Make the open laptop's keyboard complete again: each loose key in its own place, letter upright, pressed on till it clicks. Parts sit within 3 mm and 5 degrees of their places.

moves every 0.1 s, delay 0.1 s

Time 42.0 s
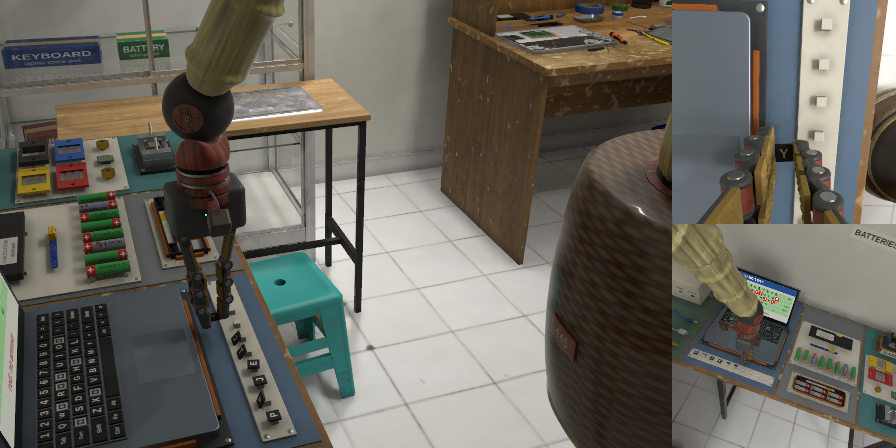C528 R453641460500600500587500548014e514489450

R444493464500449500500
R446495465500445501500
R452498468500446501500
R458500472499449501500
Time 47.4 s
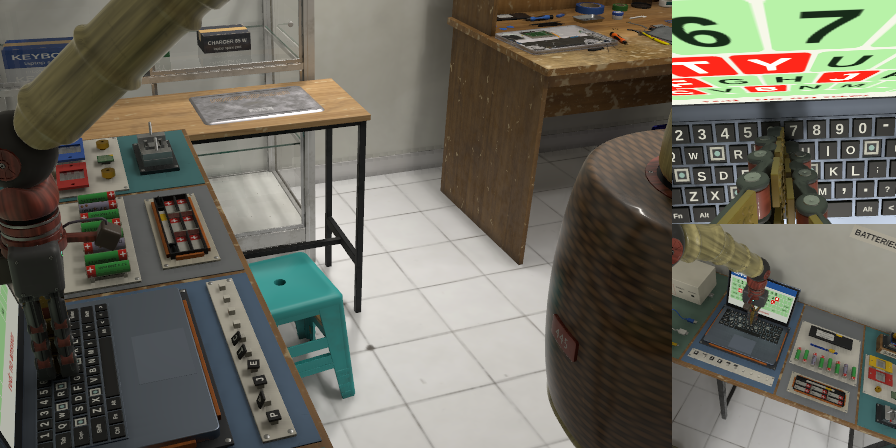C528 R415645436499600500467500594000e501514437

R503501500500500500519
R503494501
R509488503
R518483507
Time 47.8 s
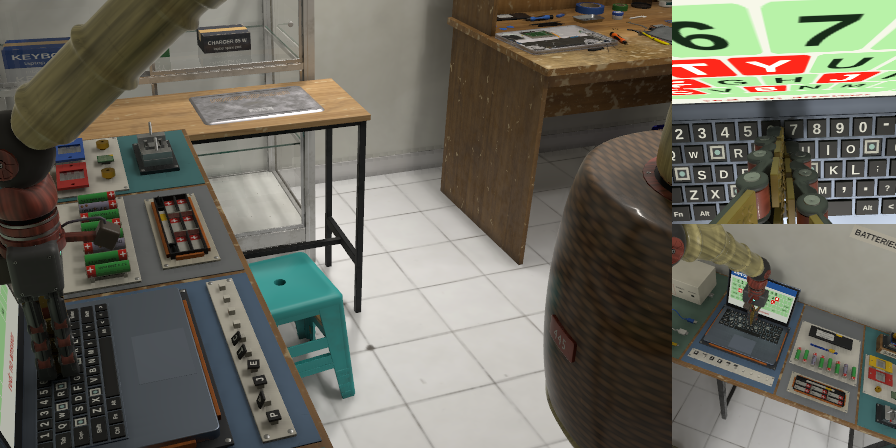C528 R416644436500600500467500594004e502511437

R535483515500501501500
R551486523
R562490528500501500500
R566495530500501499500
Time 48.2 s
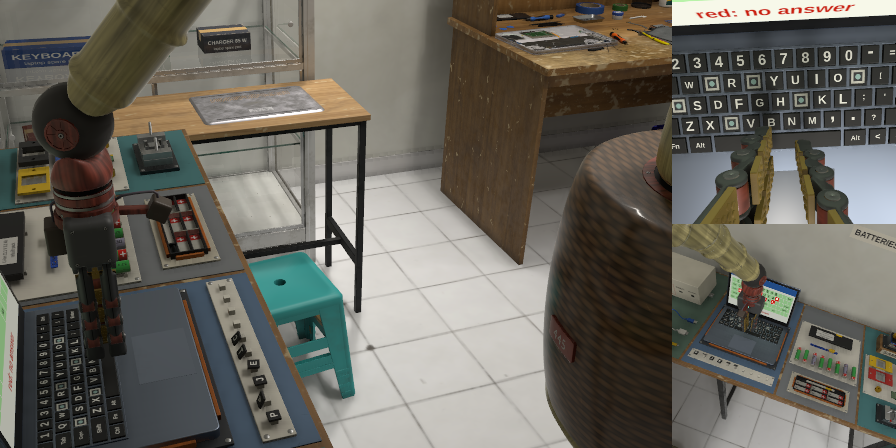C528 R435638445498600500468499595019e510493442

R565500529500502499500
R559504526500502499500
R548507521
R536509515501501498500
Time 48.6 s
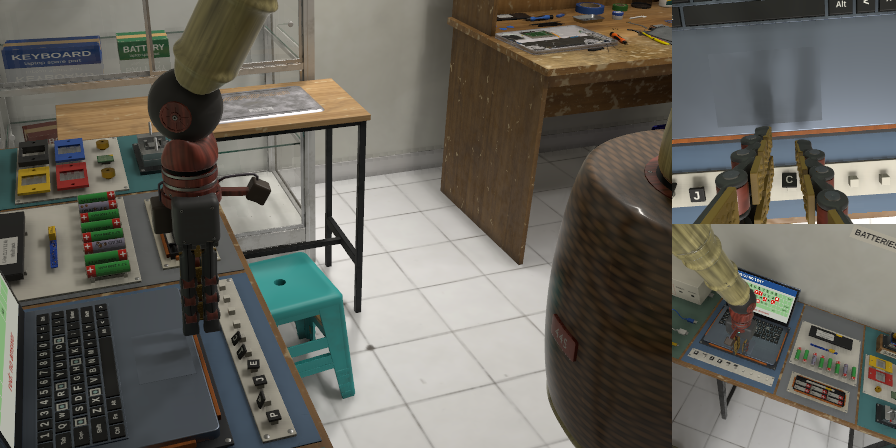C528 R460640456498600500471500596019e519483449

R520509508
R509507503
Re492502502
R501499500
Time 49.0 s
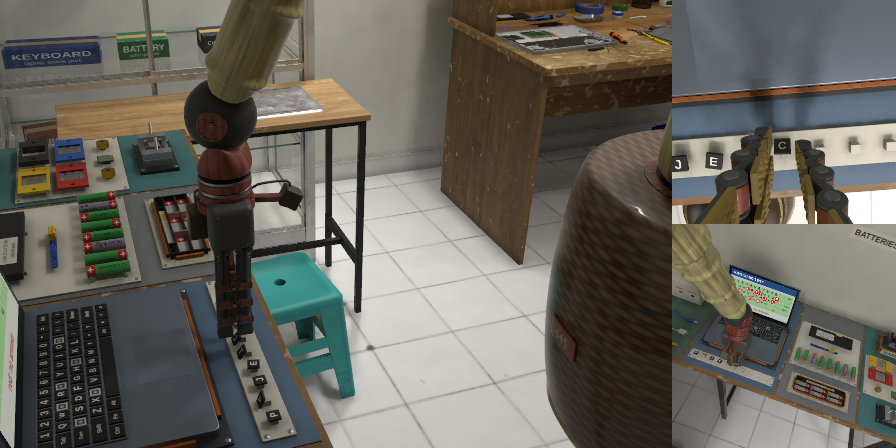C528 R465643458499600500471499596019e519484451

hold
hold
R501502499
R501507499
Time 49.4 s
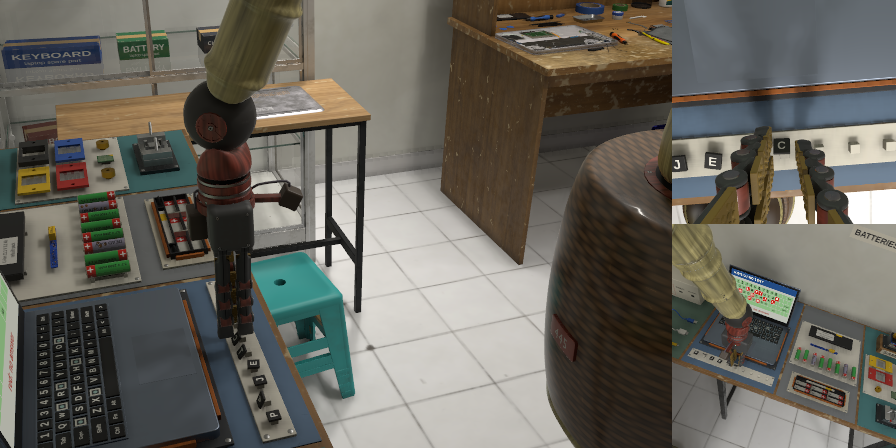C528 R465644458500600501471499596019e518484451

R501508499
R500505499
R501502499
hold
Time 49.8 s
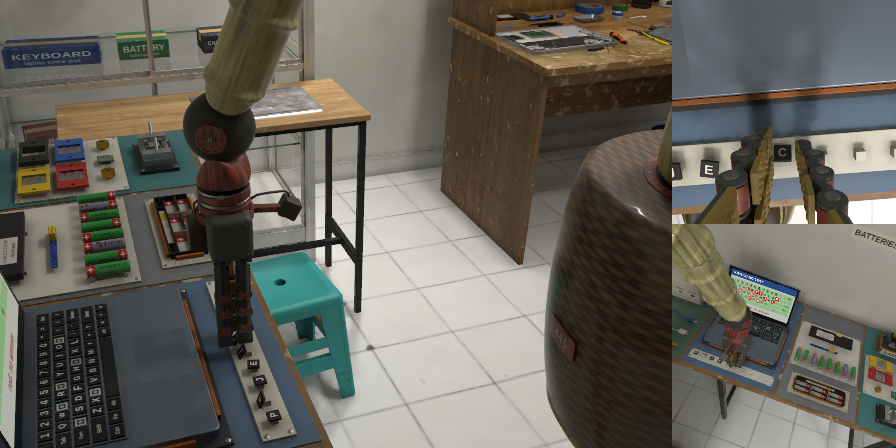C528 R465647458500600501471499596019e517486451

hold
R501498500500500501490
hold
hold
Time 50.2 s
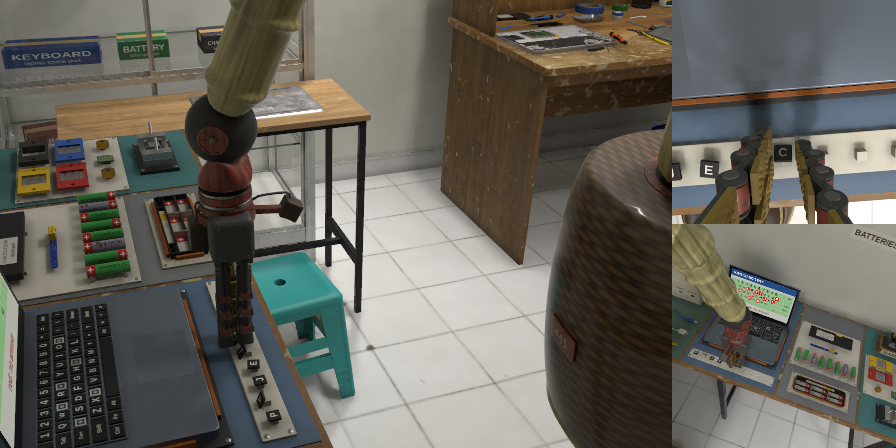C528 R465647458499600501471499596019e517486451

hold
hold
hold
hold
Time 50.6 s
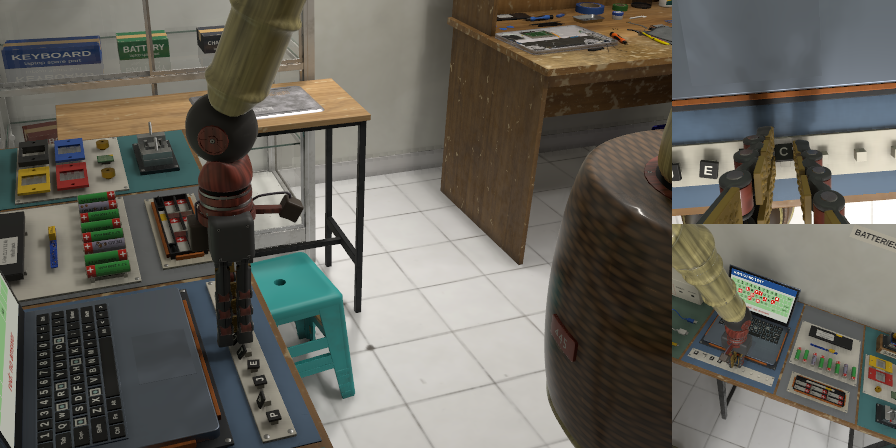C528 R465647458499600501471499596015e517486451

hold
R501498499500500500494
hold
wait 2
R499492495500500500504
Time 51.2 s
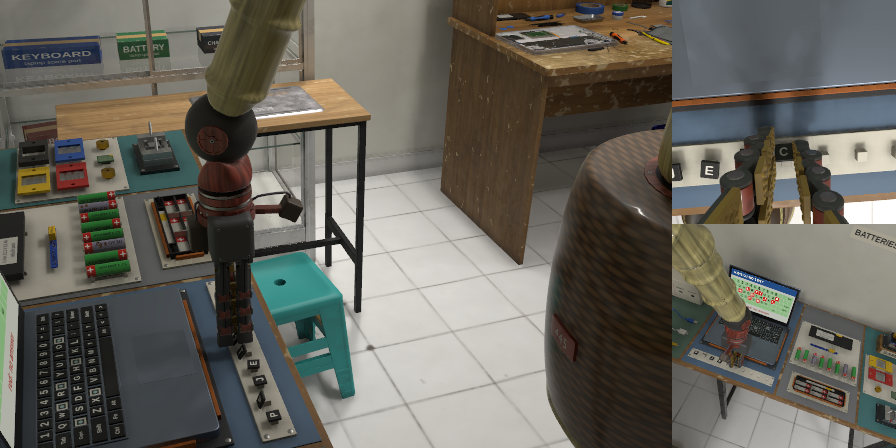C528 R465647458499600501471499596014e517486451

R495486487
R488483471
R482485457500499500500
R478489449500498500500
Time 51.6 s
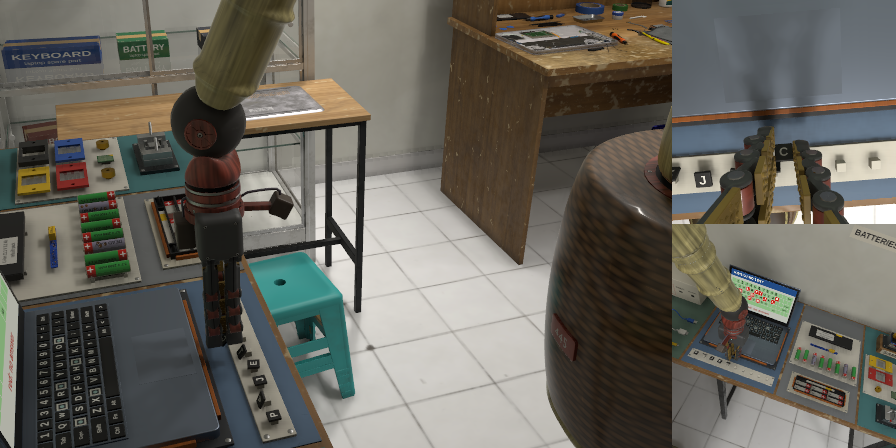C528 R460641447499600501471499596014e517484443

R479496448499498500500
R482501455499498500500
R485504465
R492505480
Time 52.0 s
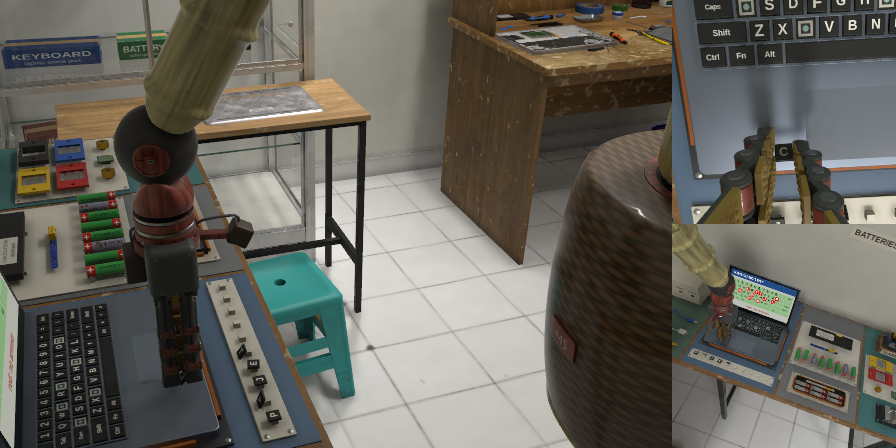C528 R451642427500600501468499595014e514488432

R497504492499499501500
R501503499
R502503501
R503503502
